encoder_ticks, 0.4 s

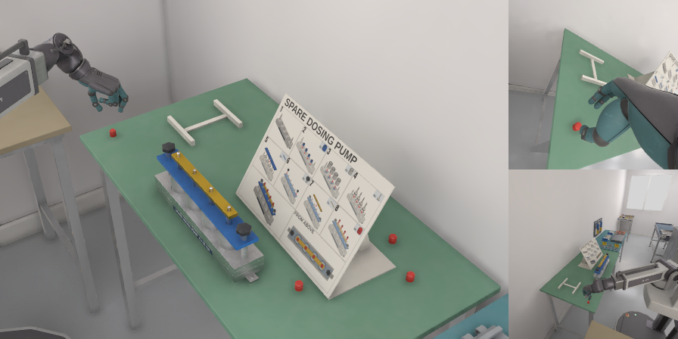R joints -40 84 36 -36 -71 75, 549 297 93, 1 1 -100, 89 -45 1, 44, tips 15 18 122, 24 77 123, 7 77 123, -8 31 78, -18 32 70. Torso joints 695. Base. Camera 87 -1389 1220, 38 68 -63, 87 -49 -1
1591,3007,36,1641,1238,2905,44,15,18,122,24,77,123,7,77,123,-8,31,78,-18,32,70,695,0,0,2048

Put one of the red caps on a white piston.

1590,2952,30,1626,1271,2957,44,15,18,122,24,77,123,7,77,123,-8,31,77,-18,32,70,695,0,0,2048
